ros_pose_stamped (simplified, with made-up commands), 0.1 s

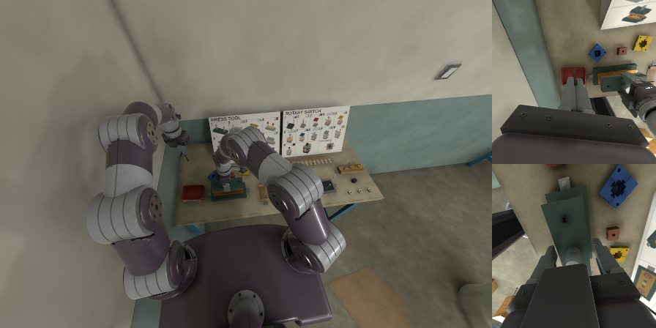R 433 36 114, -2 0 -100, 100 -1 -2, 72. L 544 220 277, 1 0 -100, -31 -95 0, 4. Camera 15 -8 887, 56 -8 -82, -14 -99 0
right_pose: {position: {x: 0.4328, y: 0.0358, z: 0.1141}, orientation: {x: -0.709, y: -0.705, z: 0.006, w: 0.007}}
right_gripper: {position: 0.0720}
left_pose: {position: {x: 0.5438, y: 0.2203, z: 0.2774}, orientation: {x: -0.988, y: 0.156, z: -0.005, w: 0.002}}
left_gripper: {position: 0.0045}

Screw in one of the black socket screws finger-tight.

right_pose: {position: {x: 0.4320, y: 0.0354, z: 0.1137}, orientation: {x: -0.709, y: -0.705, z: 0.007, w: 0.008}}
left_pose: {position: {x: 0.5438, y: 0.2202, z: 0.2779}, orientation: {x: -0.988, y: 0.156, z: -0.005, w: 0.002}}
left_gripper: {position: 0.0000}
